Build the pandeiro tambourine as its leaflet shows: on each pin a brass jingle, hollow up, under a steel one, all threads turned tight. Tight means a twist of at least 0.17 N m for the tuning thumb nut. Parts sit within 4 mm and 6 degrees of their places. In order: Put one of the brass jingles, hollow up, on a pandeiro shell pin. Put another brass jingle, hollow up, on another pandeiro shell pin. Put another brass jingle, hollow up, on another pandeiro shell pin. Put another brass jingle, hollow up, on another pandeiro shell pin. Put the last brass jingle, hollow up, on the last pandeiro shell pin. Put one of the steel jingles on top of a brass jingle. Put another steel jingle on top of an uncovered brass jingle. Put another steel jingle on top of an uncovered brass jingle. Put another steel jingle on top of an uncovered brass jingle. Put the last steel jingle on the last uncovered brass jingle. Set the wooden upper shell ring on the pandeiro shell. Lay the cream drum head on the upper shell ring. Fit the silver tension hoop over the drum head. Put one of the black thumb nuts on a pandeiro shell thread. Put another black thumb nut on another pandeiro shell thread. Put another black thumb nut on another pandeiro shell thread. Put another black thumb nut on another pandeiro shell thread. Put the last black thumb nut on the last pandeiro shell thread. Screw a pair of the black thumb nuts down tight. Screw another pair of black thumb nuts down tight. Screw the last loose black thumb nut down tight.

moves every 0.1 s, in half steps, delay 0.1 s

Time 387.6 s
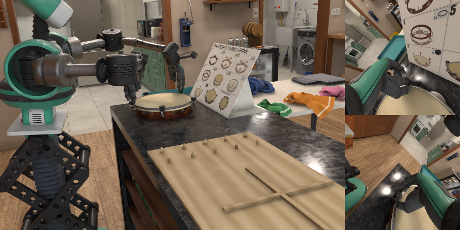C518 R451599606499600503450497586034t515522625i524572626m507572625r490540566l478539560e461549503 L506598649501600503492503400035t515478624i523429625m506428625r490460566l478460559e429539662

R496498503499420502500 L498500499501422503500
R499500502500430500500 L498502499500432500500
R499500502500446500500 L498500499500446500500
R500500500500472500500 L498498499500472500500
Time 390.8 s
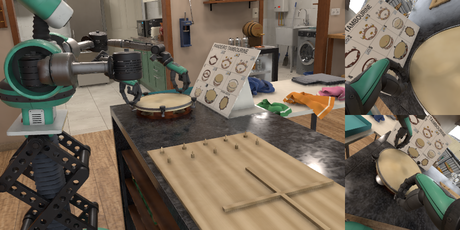C518 R450601606503600501599497514016t514530624i523560625m506563626r490542556l478541551e462547526 L506600649503600499411503545016t514468624i524436626m506438624r490459557l478458551e405542687

R496500503497594501500e473452586 L499500502500594500500
R497498501499596502500e474484572 L499500502500596500500
R497498501499594502500e473490565 L502500501500594500500
R497498501497572501500e478480545 L502500501500572500500
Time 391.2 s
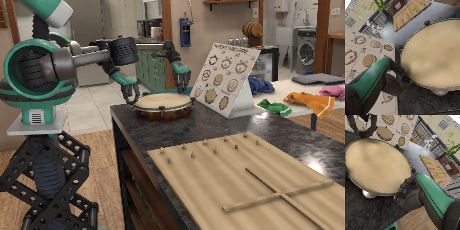C518 R450601606503600499587497450016t514530624i523560625m506563626r490542556l478541551e457539542 L506600649501600497457503590016t516469624i524436626m506439624r490457556l478458551e416549679

R497498501497536501500 L500500500500536500500
hold
Lt500491497i499508497m500502499
Lt500493498i499506498m500501500
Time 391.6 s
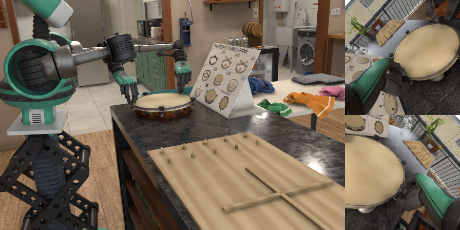C518 R450601606503600497565496424016t515530624i523560625m506563626r490542556l478541551e454537549 L506600649500600496489504599016t517469624i524436626m506440624r490457556l478458551e425550669

hold
Rt500507498i500498499m500496498 L499498502t500496499i499503499m500501500
R498494499t500501500i500500501m500499500 L499494502t500499500i500501500m500501500
R498494499500492500500t500499500i500501500m500501500 L500494500500492500500t500501500i500499500m500500499
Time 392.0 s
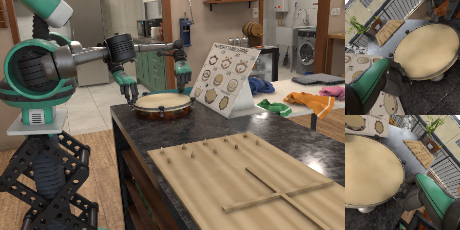C518 R450601606503600497566496425017t515530624i523561625m506564626r490542556l478541551e454537549 L506600649500600496489504599017t516469624i524436625m506439625r490457556l478458551e425550669

R500494500500476500500t500498500i500501500m500501500 L498494499500476500500t500502500i500499500m500499499
R500496500500450500500t500498499i500502499m500502499e513500473 L498496499501450498500t500502500i500498500m500498500
R499498497500420500500t500498500i500503500m500503500e524512449 L498498499501420498500t500502500i500497500m500497500
R499500497500406500500t500494500i500508500m500507500r500500503l500500503 L496498498500404500500t500506500i500494500m500492501r500501504l500501503
